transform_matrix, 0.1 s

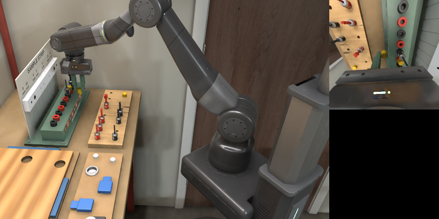R 619 299 968, 0 -1 -100, 60 80 -1, 18. Camera -431 684 1615, 65 -51 -56, -59 -81 5
matrix: -0.800 0.600 -0.002 0.619 0.600 0.800 -0.006 0.299 -0.002 -0.006 -1.000 0.968; gripper: 0.018

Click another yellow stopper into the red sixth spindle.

matrix: -0.800 0.599 0.000 0.631 0.599 0.800 -0.001 0.337 -0.001 0.000 -1.000 0.970; gripper: 0.000
